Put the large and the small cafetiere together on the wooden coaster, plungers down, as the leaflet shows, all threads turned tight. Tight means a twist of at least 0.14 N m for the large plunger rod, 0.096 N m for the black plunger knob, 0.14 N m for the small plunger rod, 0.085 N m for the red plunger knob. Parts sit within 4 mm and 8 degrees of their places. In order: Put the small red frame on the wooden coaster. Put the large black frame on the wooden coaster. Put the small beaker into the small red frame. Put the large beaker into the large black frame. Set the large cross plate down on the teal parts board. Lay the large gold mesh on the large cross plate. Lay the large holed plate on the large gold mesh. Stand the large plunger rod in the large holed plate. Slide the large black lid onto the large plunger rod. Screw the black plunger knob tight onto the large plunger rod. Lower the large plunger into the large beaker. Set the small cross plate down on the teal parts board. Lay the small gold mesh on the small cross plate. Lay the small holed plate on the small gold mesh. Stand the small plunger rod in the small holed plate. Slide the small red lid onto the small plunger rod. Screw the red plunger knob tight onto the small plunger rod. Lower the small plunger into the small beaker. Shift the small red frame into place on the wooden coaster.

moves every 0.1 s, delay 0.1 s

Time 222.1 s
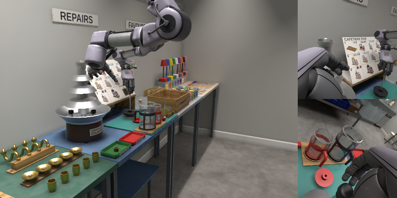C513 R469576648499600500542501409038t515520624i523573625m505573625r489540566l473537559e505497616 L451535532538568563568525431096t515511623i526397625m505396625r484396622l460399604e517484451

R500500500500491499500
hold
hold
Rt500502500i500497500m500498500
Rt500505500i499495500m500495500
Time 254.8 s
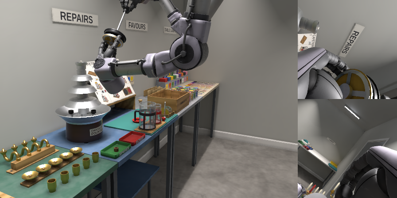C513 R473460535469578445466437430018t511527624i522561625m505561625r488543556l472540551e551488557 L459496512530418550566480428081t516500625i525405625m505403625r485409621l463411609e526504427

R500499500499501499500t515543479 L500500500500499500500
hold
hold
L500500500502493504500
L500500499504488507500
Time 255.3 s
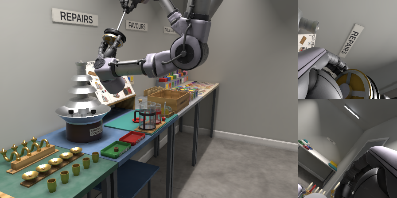C513 R473460535470578445465438430019t514527624i522561626m505560625r488543556l472540551e551488557 L459496512530418550567481428081t515500624i525405625m505403625r485409621l463411609e526504427

L500500500503490505500
hold
L499501500500499501500
hold
hold
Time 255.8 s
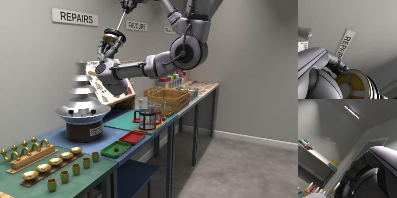C513 R473460535470578445465438430018t514527624i522561626m505560625r488543556l472540551e551488557 L459496511530418549575488435081t515500624i525405625m505403625r485409621l463411609e526504428

L501500500502493504500
L501500500504487507500
L500500500503490505500
L499500500501496502500
hold
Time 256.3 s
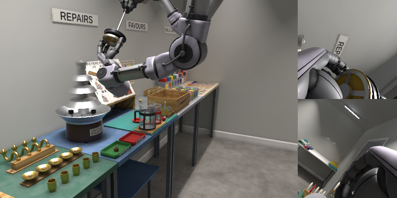C513 R473460535470578445466438430018t513527624i522561626m505560625r488543556l472540551e551488557 L460496511529418549582495443081t515500624i525405626m505403625r485409621l463411609e526504430

hold
L500500500497508495500
L499500500494516490500t498477500i500512501m500507500r500504500
Rt513543479i498476489m500479488 L499501500495511492500t500492500i500504500m500502500r500502500l500499500
L499501500498504497500t501500500i500499500m500499500r500499500
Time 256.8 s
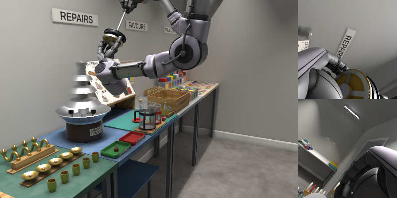C513 R473460535470578445465438430018t516527624i522562626m505559624r488543556l472540551e551488557 L459496511530418549572485432081t515500624i525405625m505403625r485409621l463411609e526504428

Lt500501500
Rt506543479i498475488m500482489 L500500500i500499500m500499500r500499500l500499500
Rt501542480m500485490 Lt498500500i500499500m500499500r500499500l500499500
Rt496541481i498473488 L500500500500499500500t499502500i500497500m500497500r500497500l499497499
Lt499507500i500496501m500494500r499493500l498493497
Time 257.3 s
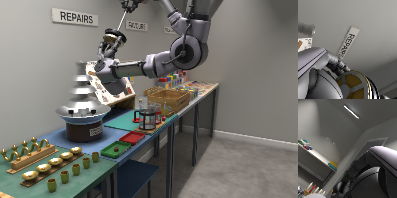C513 R473460535470578445465437430015t526528624i522563626m505555623r488543556l472540551e551488557 L459496512530418550571484431086t515503624i525403625m505401625r485407621l463410609e526504428

Rt495541481m500487492 Lt500510499i501492499m500493500r499490500l498491496
Lt500507499r499489500l498492496
Lm500498500r499494500l498493496
R500500500500499501500 Lr500497500
Rt499540481m500483490
